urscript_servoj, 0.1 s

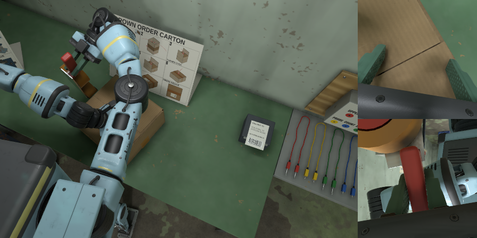R joints 95 6 -83 43 -36 106 66, 460 10 321, -73 52 -44, -46 -86 -24, 22. L joints 97 -2 -111 100 -132 42 56, 355 -192 142, 24 -58 -78, -93 -38 0, 88. Torso joints 504. Base. Camera 23 -460 1054, 40 8 -91, 19 -98 0
servoj([1.6606, 0.1090, -1.4563, 0.7540, -0.6228, 1.8524, 1.1532]) # right
rq_move(205) # right
servoj([1.6920, -0.0322, -1.9451, 1.7440, -2.2955, 0.7302, 0.9769]) # left
rq_move(51) # left
set_torso([0.504])
set_base([0.000, 0.000, 0.0000])

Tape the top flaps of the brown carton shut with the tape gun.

servoj([1.6030, 0.0740, -1.4795, 0.6764, -0.6603, 1.8563, 1.0756]) # right
rq_move(255) # right
servoj([1.6867, -0.0405, -1.9541, 1.7315, -2.2909, 0.7315, 0.9721]) # left
